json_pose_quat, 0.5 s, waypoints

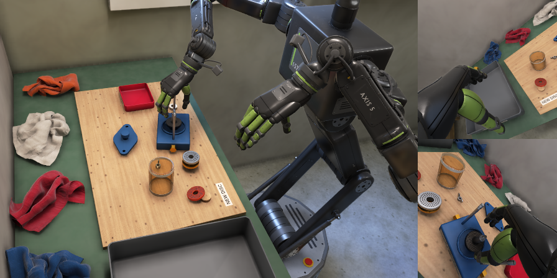R 472 -117 128, 2 2 -100, 95 31 3, 62, tips 15 8 124, 24 85 125, 6 85 125, -10 40 66, -21 39 60. L 400 303 372, 0 0 -100, -100 0 0, 96, tips 15 12 123, 21 -106 124, 4 -106 125, -13 -107 122, -28 -104 102. Base. Camera 778 849 926, -31 -67 -67, -94 34 9
{"right": {"position": [0.472, -0.117, 0.128], "rotation": [0.004, 0.586, 0.810, 0.013], "gripper": 0.062, "thumb": [0.015, 0.008, 0.124], "index": [0.024, 0.085, 0.125], "middle": [0.006, 0.085, 0.125], "ring": [-0.010, 0.040, 0.066], "little": [-0.021, 0.039, 0.060]}, "left": {"position": [0.400, 0.303, 0.372], "rotation": [0.000, 0.707, -0.707, -0.001], "gripper": 0.096, "thumb": [0.015, 0.012, 0.123], "index": [0.021, -0.106, 0.124], "middle": [0.004, -0.106, 0.125], "ring": [-0.013, -0.107, 0.122], "little": [-0.028, -0.104, 0.102]}, "base": [0.000, 0.000, 0.000]}

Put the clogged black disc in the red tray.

{"right": {"position": [0.472, -0.117, 0.077], "rotation": [0.004, 0.586, 0.810, 0.012], "middle": [0.006, 0.086, 0.125], "little": [-0.022, 0.039, 0.059]}, "left": {"rotation": [0.001, 0.707, -0.707, 0.000]}}
